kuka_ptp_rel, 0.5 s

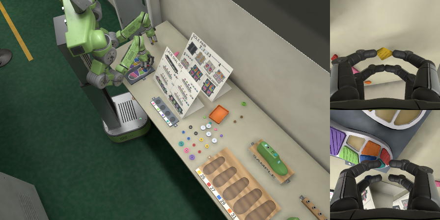R joints -39 -45 74 80 41 -139 44, 346 -48 38, 14 -14 -98, 72 70 0, 14, tips 18 -14 131, 18 16 130, -18 15 131, -18 -15 131. L joints -6 -20 47 97 119 148 31, 454 163 67, 20 -1 -98, 7 100 0, 29, tips 18 22 131, 18 -24 131, -18 -6 130, -18 6 130. Torso joints 727. Base. Camera 205 -1303 1593, 8 47 -88, 95 -30 -8

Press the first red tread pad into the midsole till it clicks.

R: PTP_REL {A1 0.02, A2 0.56, A3 -1.54, A4 0.09, A5 -1.13, A6 1.64, A7 -1.01}
R: GRIP(5.1)
R: SET_thumb({thumb_x 0.0, thumb_y 2.6, thumb_z -0.9})
R: SET_index({index_x 0.0, index_y -5.4, index_z -1.0})
R: SET_middle({middle_x 0.0, middle_y -6.0, middle_z -2.0})
R: SET_ring({ring_x 0.0, ring_y 5.7, ring_z -2.0})
L: GRIP(14.5)
